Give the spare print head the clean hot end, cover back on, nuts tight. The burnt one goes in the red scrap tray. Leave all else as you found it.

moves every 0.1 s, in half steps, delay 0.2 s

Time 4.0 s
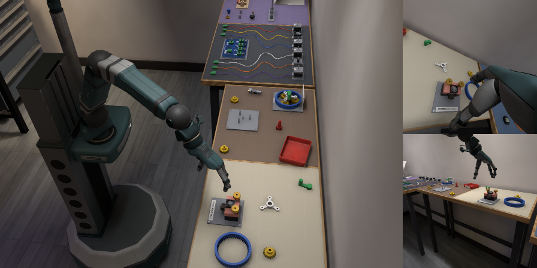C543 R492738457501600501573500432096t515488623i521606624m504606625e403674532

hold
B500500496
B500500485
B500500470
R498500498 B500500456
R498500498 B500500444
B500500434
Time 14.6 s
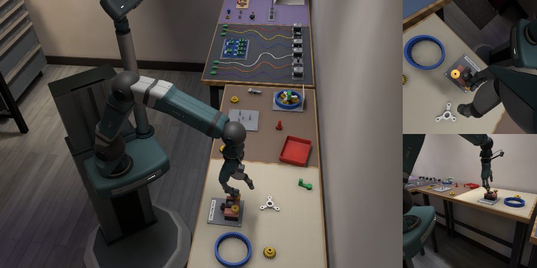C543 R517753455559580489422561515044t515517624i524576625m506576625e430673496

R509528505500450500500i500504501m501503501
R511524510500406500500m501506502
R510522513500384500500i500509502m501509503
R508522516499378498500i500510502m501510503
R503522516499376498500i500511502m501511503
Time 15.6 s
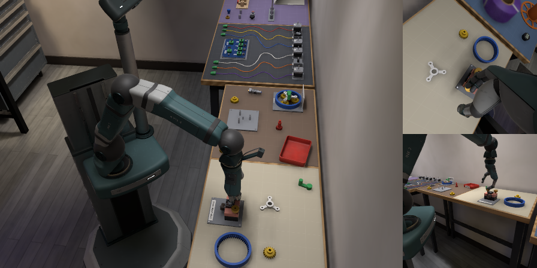C543 R512754460506580560494560420041t515517624i523573625m506573624e431674493

R486526504501376502500m502515503
R485526500502378504500i501516501
R488526497501378506500i501517501m502516503
R488528492501378506500i501517501m502517503
R491528491501378506500i501518501
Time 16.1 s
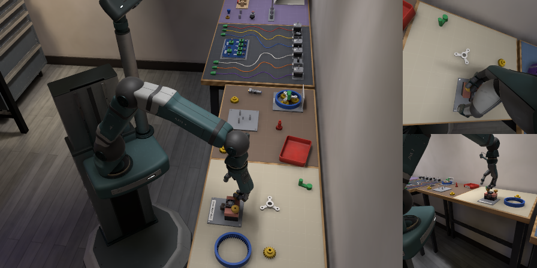C543 R507754458447582524574558466042t515517624i523574625m506574624e435676491

R492528488502378508500i501519501m503518503
R496528486502376508500i501520501
R500528485502378508500i501520501m503519503
R502528486502378508500i501521501
R505528487502378508500i501522501m502519503
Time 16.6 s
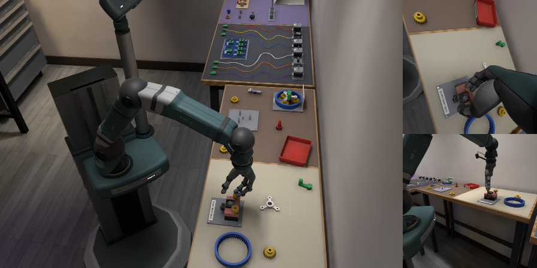C543 R508754453452581467569559542043t515517624i524574625m506575625e437677492

R508530488501376506500m502519503
R510530489501378506500i500522500m502519502
R514532492501376506500i501523499m502520502
R515532495501384506500
R511532495502426504500i501523499
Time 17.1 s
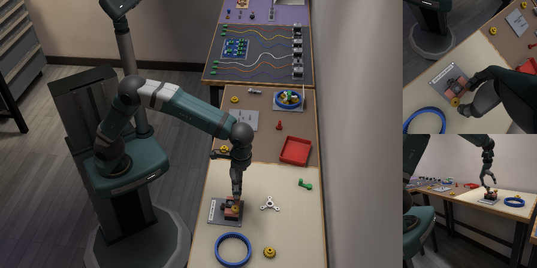C543 R512753451508579440492561579044t515517624i524575626m506576625e435675494

R506532495i501524499
hold
Rm503521502
R503528497i500524499
R501512497i500525499
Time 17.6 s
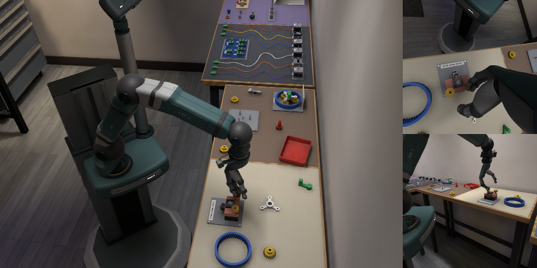C543 R514753451525580445467560572044t515517624i524575625m506576625e435675494

R500496500500506500500
R495494502500548500500
R488502503500594500500i501518498m501514500
R490508502500618500500i502511498m500508500
R489508501500622500500i502507499m499504500
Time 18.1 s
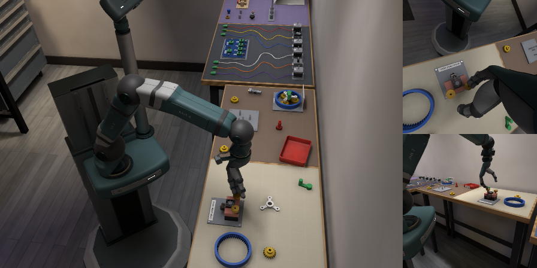C543 R512751451506580440493560579057t515517624i523589626m509589627e435675494

R491510504500624500500i502505499m499501500
R492508506500624500500i501502500m498498500
R494508505500622500500i501500500m498496500
R494508507500624500500i501498500m498494500
R497506508500624500500i500497500m499493499
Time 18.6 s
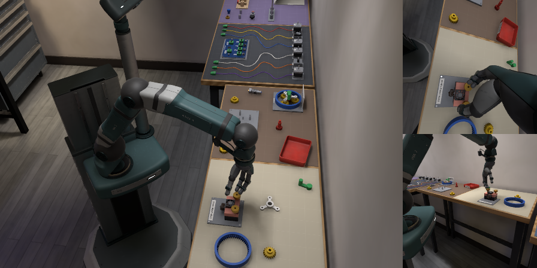C543 R507751454446580474572560534055t515517624i525587626m507587627e437677492

R499504507500622500500i499497500m500492499
R502502508500622500500i499496500
R502502510500622500500i499496500
R506502508500622500500i499495500
R508500507500622500500
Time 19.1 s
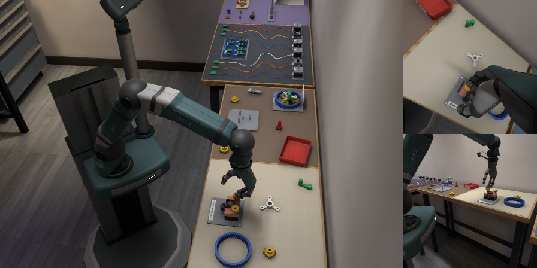C543 R508752458449580533567560457048t515517624i524581626m507578626e435676491

R510500507500620500500i500497500
R511500504500620500500
R512500501500622500500
R511500499500622500500
R509500496500620500500
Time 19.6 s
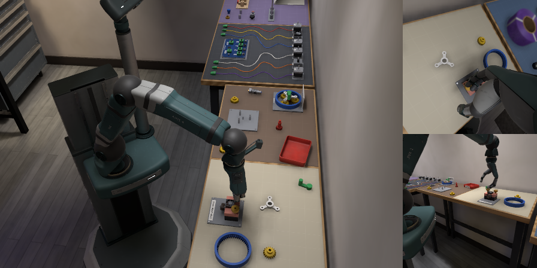C543 R513752460507580560490560421046t515517624i524577626m507578626e431674493

R508500494500622500500
R507502492500622500500
R507502490500614500500
R504514494500574500500
R504524498500520500500
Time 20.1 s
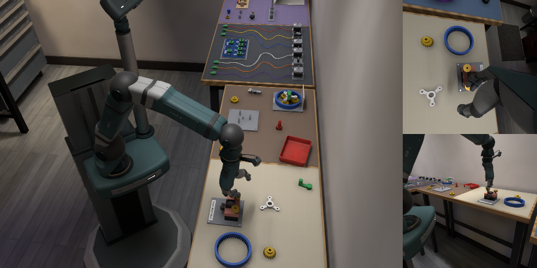C543 R517752457558580517423560477046t515517624i524577626m507578626e429672495

R499520503500454500500
R500516509500404500500i500503500
R499514512500382500500i500505501m500505501
R497514512500376500500i500506501m500506501
R493514510500376500500i500507501m500507501
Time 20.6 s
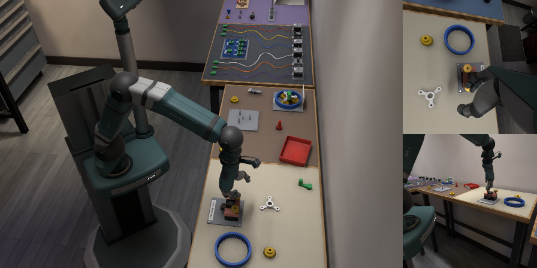C543 R515754459542580543444560443041t515517624i524573624m506573624e430673494

R491514509500376500500i500508501m500507502
R490514507500376500500m501508502
R488514503500376500500i501509501m501509502
R489514501501374502500i501509501m501509502
R489514496501374502500i501510501m501510502
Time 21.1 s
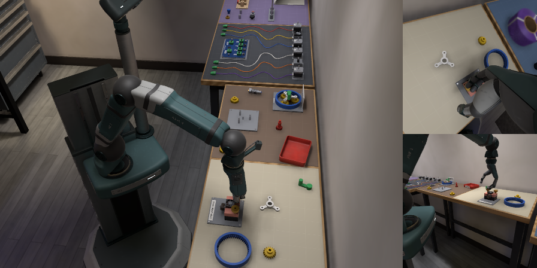C543 R510754460475580554536559428042t515517624i523574624m506574624e433675492

R490516493501376502500i501511501m502510502
R491516491501376502500i502511502m502511503
R495516489502376504500i502512502m502512503
R497516488502376504500i502513502
R499516487502376504500m502513502
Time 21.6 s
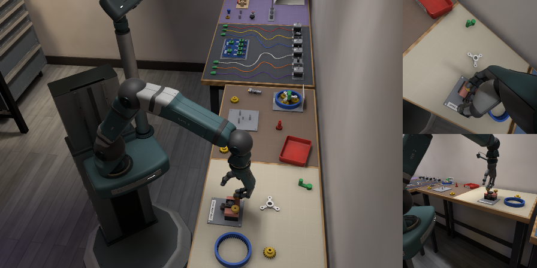C543 R507754456442581506580559490042t515517624i523574625m506575625e436677491

R501516488500374504500i502514501
R506518489500376504500i502515501m501513502
R507518490500376504500
R509518491500374504500i501516500
R510518493501374506500m501513501
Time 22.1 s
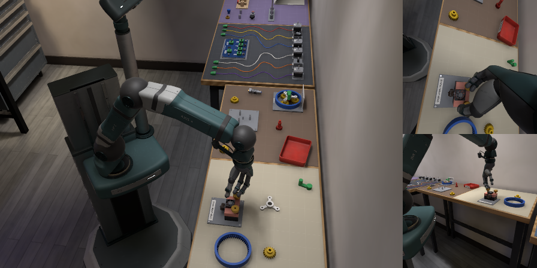C543 R509753451469580449545560567043t515517624i524574626m507576625e437676493

R512518497500376504500i501517500m501514501
R513518499502384504500
R508518498502426504500i502517500m501514502
R504520500501470502500i502517500
hold
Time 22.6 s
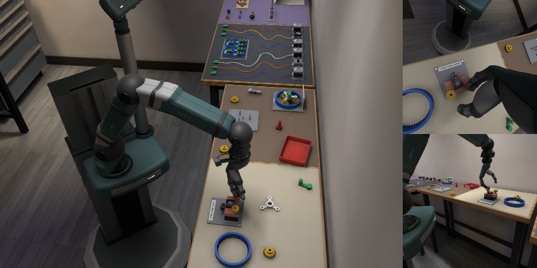C543 R514753451525580445468560573044t515517624i524575625m507576625e434675495

Ri502518500
R501516497501498502500m501515502
R500504500i502519500
R498494501501506502500m500515503
R495494502500548500500m500513502
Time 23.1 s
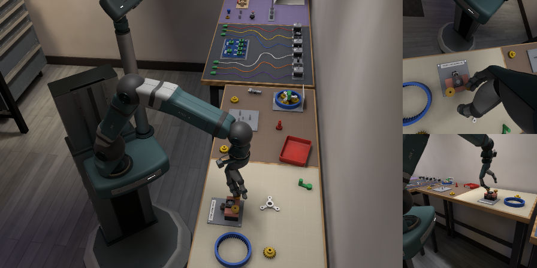C543 R514752451525580445467560573048t515517624i524580626m507580626e434675495

R491500500500594500500m500508501
R488504499500616500500i500507499m500504500
R491506500500620500500i500504500m499500500
R491506504500622500500i500502500m499498500
R491506504500622500500i500499500m499496500
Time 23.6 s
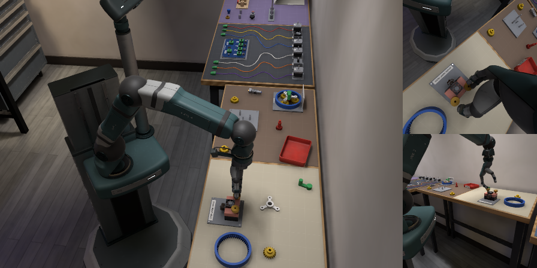C543 R510751451473580446536560571055t515517624i525587626m507587627e437676493

R494506505500622500500i499499500m500495499
R496504506500622500500i499498500m500494499
R497502508500622500500i499498500m500494499
R498502510500622500500i499497500
R502500510499622498500i499497500
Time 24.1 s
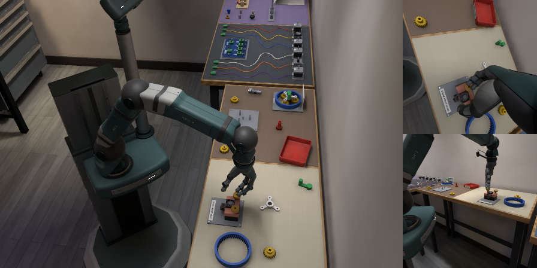C543 R507752455440580494579561508050t515517624i524583626m506580626e437677491

R504500509499622498500i500496500
R506500508500622500500
R508500507500622500500i500497500
R510500507500622500500
R511500504500622500500
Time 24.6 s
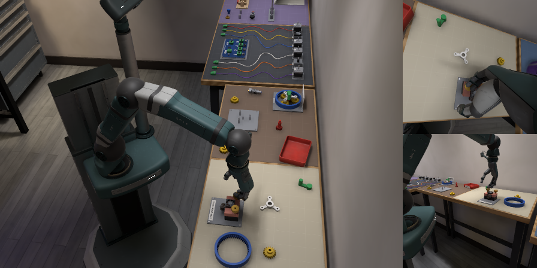C543 R509752460468580551542560432046t515517624i524578626m506578626e433675491

R511500499500622500500
R510500498500620500500
R509500496500620500500
R509500496500622500500
R507500492500622500500
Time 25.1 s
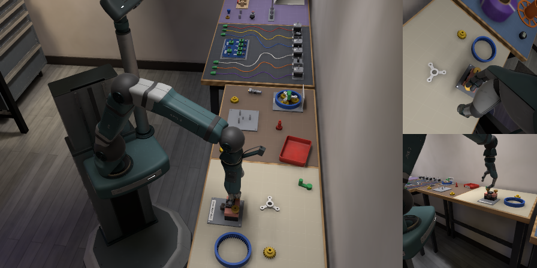C543 R514752460532580551457560432046t515517624i524577626m506578626e430673494

R506502489500614500500
R504514494500572500500
R504524498500518500500
R500520504500456500500
R501516511500406500500i501503500
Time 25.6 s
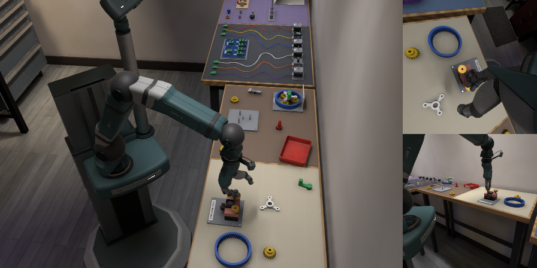C543 R516753457558580515423560479043t515517624i523574625m506575625e430673495

R500514513500380500500i501505500
R497514512500376500500i501507500m501506501
R493514510500376500500i500507501m501507501
R490514507500376500500i500508502m501508502
R489512505500376500500i500509502m501509502
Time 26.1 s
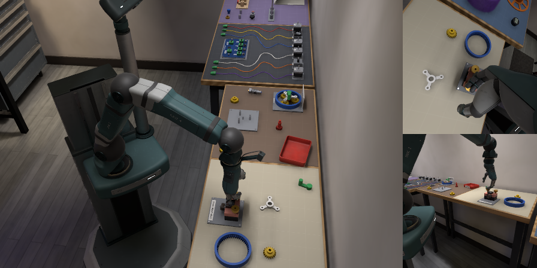C543 R513754460520580557474560424041t515517624i524573624m506573624e431673493

R490514502500376500500m501510502
R488514499501376502500i501510501m501510502
R489514494501374502500i502511501m501511502
R490514492501376502500
R491514491501376502500i502512501m501512502
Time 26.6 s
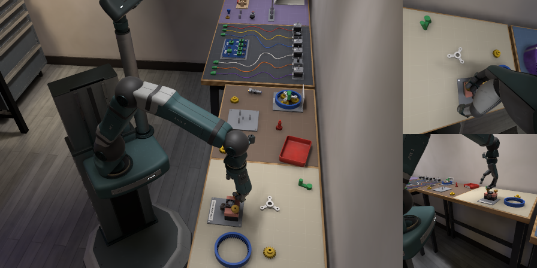C543 R508754459458580542557559443042t515517624i523574625m506574624e434676491

R495514489501374502500i502513502m501512503
R499516487502376504500m501513503
R500516487502376504500i502514501
R503516488500374504500i502515501m501513502
R506516489502374504500m501514502
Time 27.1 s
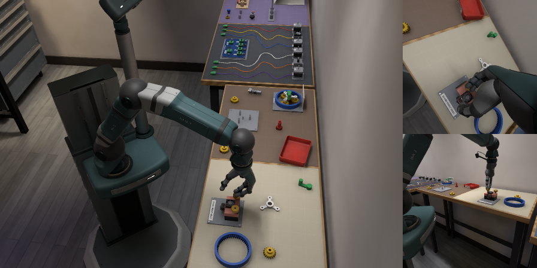C543 R507753454444581480576559525043t515517624i523574625m507575625e437677491

R508518490500376504500i502516500
R512518492500376504500m501514502
R513518494500376504500i502517500
R514518498500376504500i502517500m500515502
R513518500502384504500i502518500
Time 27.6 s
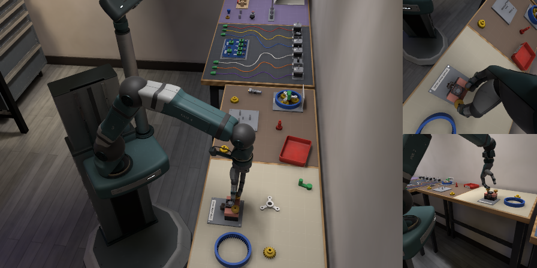C543 R512753450500580439502561580043t515517624i524575625m507575625e436676494

R509518500502424504500m500516502
R504518500501470502500i502518500
Ri502519500m500517502
hold
R503516501i503519500m500517502
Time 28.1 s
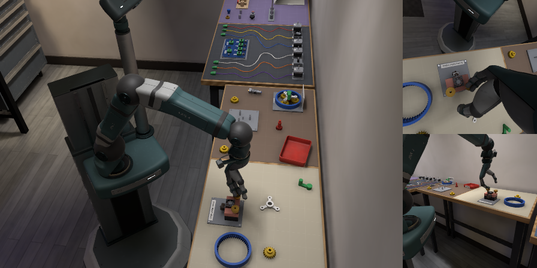C543 R514753451526580445467561572044t515517624i524576625m506576625e434675495

R501504502
R500494504501506502500i503519500m500517502
R494494505500548500500
R489500501500594500500
R488504499500616500500i500508500m500505500
R491506500500622500500i500504500m500501500
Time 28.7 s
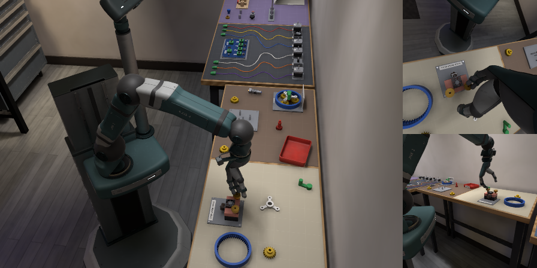C543 R513751451512580441485560578055t515517624i526587626m507587627e435675494

R492508502500622500500i499501500m500498500
R493506503500622500500i499500500m500496500
R494506505500622500500i499498500m500494499
R494506505500622500500i499497500m500494499
R497504508500622500500i499497500m500493499
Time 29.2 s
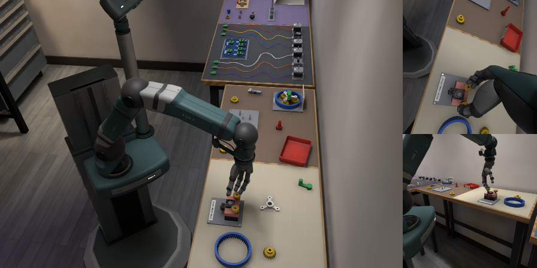C543 R508751453452580463563560549054t515517624i525585626m507586627e438677492

R500502509500622500500i499497499
R502500508499622498500i499497500
R502500508499622498500i499497500
R505500511500622500500i500497500m500499500
R509500509500620500500
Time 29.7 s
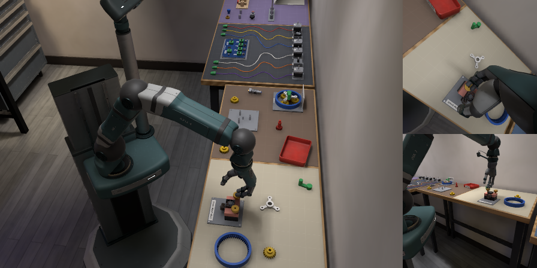C543 R507752458450580533567560456047t515517624i524580626m507578625e435676491

R511500506500620500500
R510500502500622500500
R509500500500622500500
R511500499500622500500
R512500497500622500500
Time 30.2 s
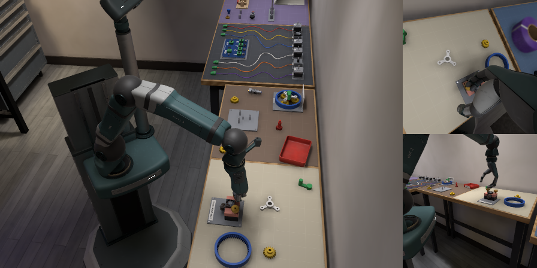C543 R512752461500580560499560420046t515517624i524578625m507577625e431674493

R510500493500620500500
R507500490500620500500
R504502489500614500500
R504514494500572500500
R504524498500520500500
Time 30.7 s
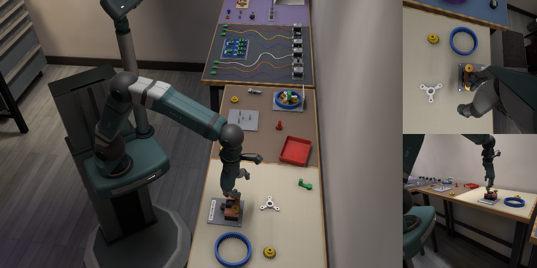C543 R516752458554580526428560465046t515517624i524578625m507577625e429672495

R500520504500456500500
R501516511500404500500
R500514513500380500500i500504501m500505501
R498514514500376500500i500505501
R494514511500376500500i500506501m500506501
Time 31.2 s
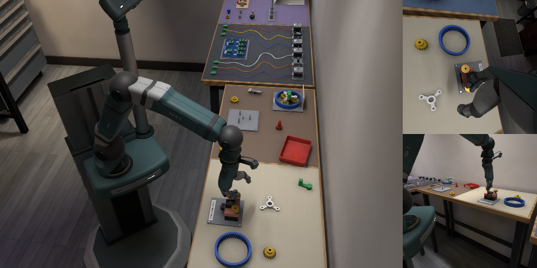C543 R515753458547580538438560449042t515517624i524574625m506573624e430673494

R492514510500376500500i500506501m500506501
R490514507500376500500i500507502m500507502
R489516505501376502500m500507502
R487516501501376502500i501508501m501508502
R486516498501376502500m501508502
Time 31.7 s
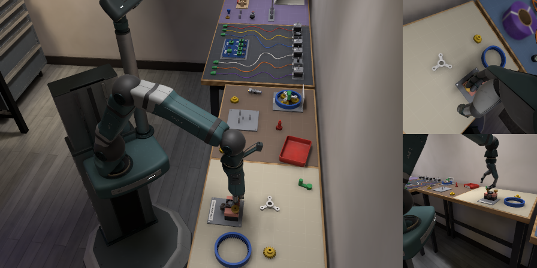C543 R511753460487580558519560422043t515517624i523574625m506575624e433675492

R489516494502376504500i502509501
R490516493502376504500i501510501m501509502
R493516490502376504500i501510501
R495516489502376504500m501510502
R499516487500376504500i502511501m501510502
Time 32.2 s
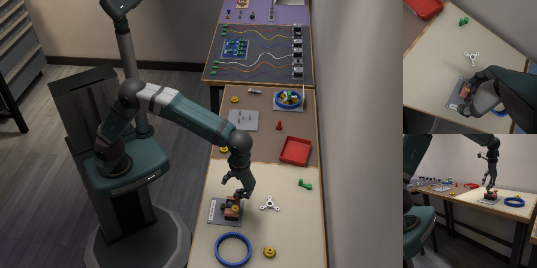C543 R507753456442581506580559491043t515517624i523574625m506575625e436677491

R500516487500376504500i502512501m501511502
R503516488500376504500i502513501
R506516489501376506500m500512502
R508518490501376506500i501514501
R511518491500374504500
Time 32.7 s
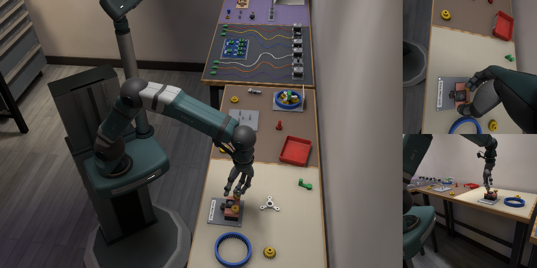C543 R509753452469580449544560567043t515517624i524575625m507576625e437676493

R511518495501376502500m500512502
R512518497501384502500i502514501m501513502
R510518498501424502500i502515501
R507518497501470502500
Ri502515501
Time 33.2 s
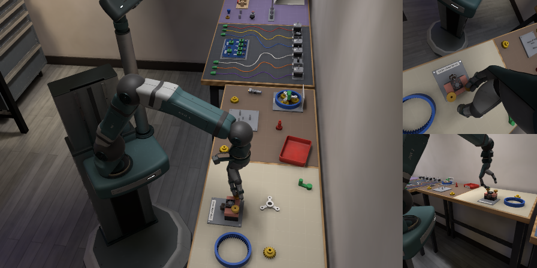C543 R514753451525579444469561573044t515517624i524576625m507576625e434675495

R503520497m500513502
R503518497i502516500
R501506497
R500494500500506500500
R496494500500548500500i501515500
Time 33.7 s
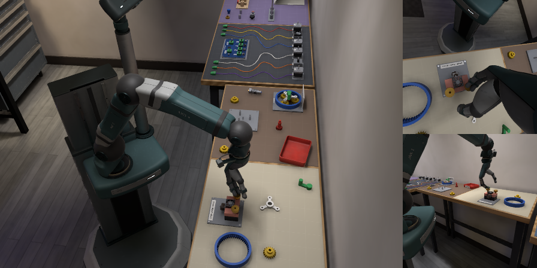C543 R514753451525580445467560573045t515517624i524576626m507577625e434675495

R491498500500594500500
R489504501500616500500i500506500m500503500
R489504501500620500500i500503500m499500500
R490504502500622500500i500501500m499498500
R493504503500622500500i500500499m499496500
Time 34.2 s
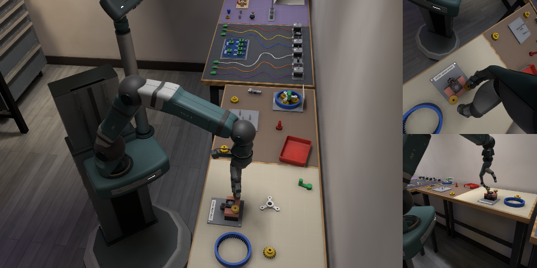C543 R511751451486580442519560578054t515517624i525586626m507587627e436676493

R494504505500622500500i499499499m500495499
R494504507500622500500i499498500m500494499
R497502508499622498500i499497500m500495499
R499500512499622498500i500496500m500496499
R501500511500622500500i500496500
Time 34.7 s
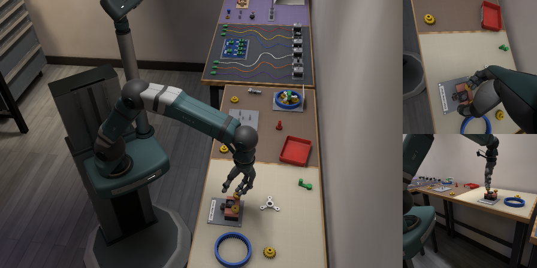C543 R507752455441580487578560517050t515517624i524583625m506580626e437677491

R504500509500622500500i500496500
R508500507500622500500
R508500507500622500500
R509500505500620500500
R511500504500620500500
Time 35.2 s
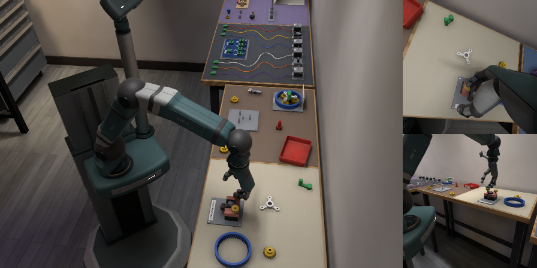C543 R509752460468580552541560432046t515517624i524578625m506578625e433675491

R512500501500622500500
R511500499500622500500
R509500496500622500500
R508500494500622500500
R507500492500622500500
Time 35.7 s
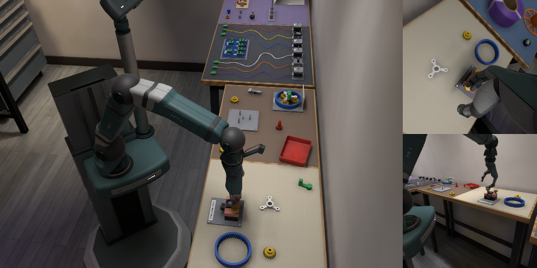C543 R514752460526580554465560428046t515517624i524577625m506578625e430673494

R507502490500614500500
R504514494500572500500
R504524498500518500500
R500520504500454500500
R501516511500404500500
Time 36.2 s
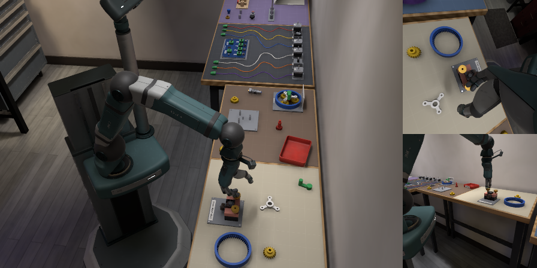C543 R517753457558580515423560481045t515517624i524576625m506577625e430673495

R500514513500382500500i500505501m501504502
R497514512500376500500m501505502
R494514511500376500500i500506501
R492514510500376500500i500507501m501506502
R491514509500376500500m501507502
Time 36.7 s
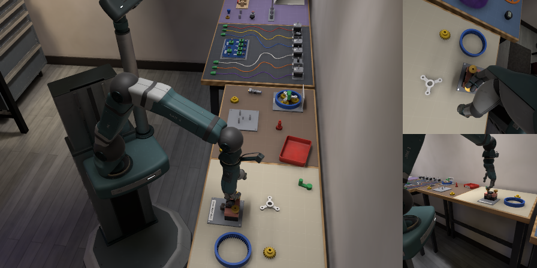C543 R513753460520580557474560424042t515517624i524574625m506574624e431673493

R489516505501376502500i501507501m501507502
R489516501501376502500i501507502m501508502
R488516499501374502500i501508502
R489516494501374502500i501509502m501509502
R490516493502376504500m501509502
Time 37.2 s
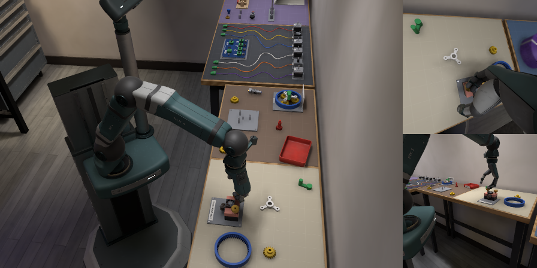C543 R508753459459581542557559443043t515517624i523574625m506575625e434676491

R491516491502376504500i502511501m501510502
R495516489502376504500
R497516488500374504500i502512501m501511502
R500518487500376504500i502513501
R503518488501376506500
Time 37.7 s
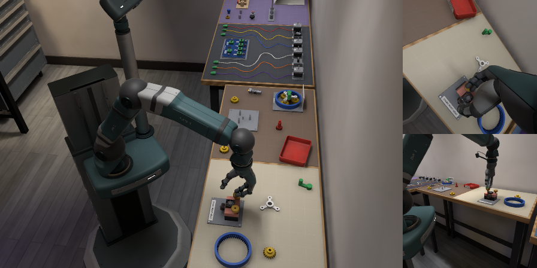C543 R507753455443581486579559517043t515517624i523574625m507575625e437677492

R506518489501376506500i502514500m501512501
R508518490500374504500
R509518491500374504500i502515500
R511518495500376504500m500512502
R512518497500386504500i502515501m500512502
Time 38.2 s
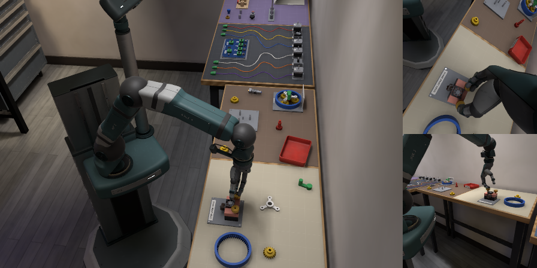C543 R511753451488580441519560577044t515517624i524575625m507576625e436676494

R508518498502426504500
R505518498501468502500m500513502
hold
Ri502516500
R501516497
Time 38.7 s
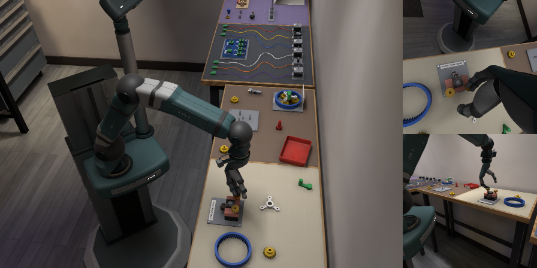C543 R514753451526580445467560572044t515517624i524576625m507576625e434675495

R502504499m500513502
R500494500500508500500i502516500
R495494502500548500500m500512502
R489498501500594500500i501511500m500508501
R489502501500616500500i501506501m500503501
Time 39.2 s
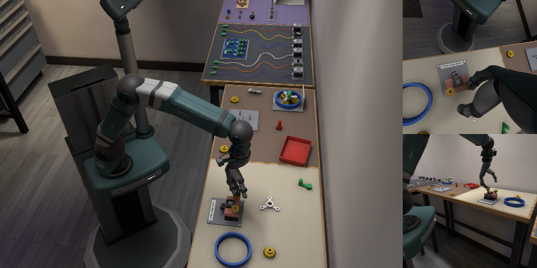C543 R513751451512580441485560578054t515517624i525585625m507585627e434675495

R491504500500622500500i500503500m500500501
R492506502500622500500i500501500m500497500
R492506502500622500500i499499500m500496499
R494504505500622500500i499498500m500495499
R494504507500622500500i499497500m500494499
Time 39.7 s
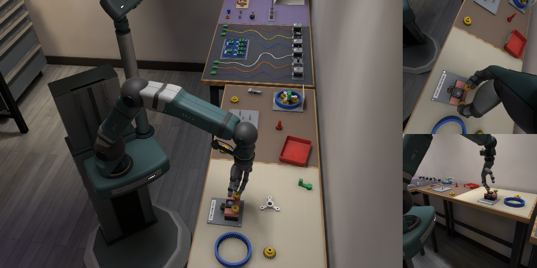C543 R508751452457580458557560556053t515517624i525585626m507584627e437677492

R497502508500622500500i499497500m500495499
R498500510500622500500i499497500
R501500511500622500500i500496499m500498499
R502500510499622498500
R506500508499622498500i500498500
